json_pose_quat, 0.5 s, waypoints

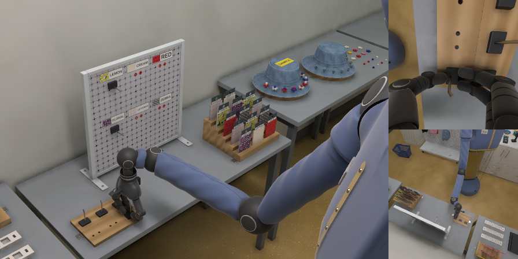R 846 -369 783, 0 0 -100, 90 -45 0, 20, tips 0 -24 159, 15 19 160, -15 19 160. Base. Camera 221 834 2076, 26 -79 -56, -94 -34 5
{"arm": {"position": [0.846, -0.369, 0.783], "rotation": [0.000, -0.850, -0.527, 0.001], "gripper": 0.020, "thumb": [0.000, -0.024, 0.159], "index": [0.015, 0.019, 0.160], "middle": [-0.015, 0.019, 0.160]}, "base": [0.000, 0.000, 0.000]}

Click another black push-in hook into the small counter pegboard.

{"arm": {"position": [0.846, -0.379, 0.882], "rotation": [-0.177, -0.831, -0.517, -0.107], "gripper": 0.005, "thumb": [0.000, -0.021, 0.158], "index": [0.015, 0.017, 0.160], "middle": [-0.015, 0.017, 0.159]}}
